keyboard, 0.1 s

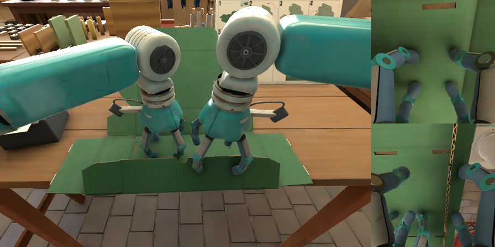R 59 286 229, -8 100 0, -69 -6 -72, 80, tips 0 -47 123, 49 0 123, 0 47 123, -46 0 123. L -45 319 281, 3 100 0, -71 2 71, 58, tips 0 36 123, 33 0 123, 0 -35 123, -35 0 123. Base. Head 0 42. Camera 335, 0 67 75, 100 0 0

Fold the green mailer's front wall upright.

R> f6 w4 i1 x4 L> z2 thumb 0 -1 1 index 1 0 0
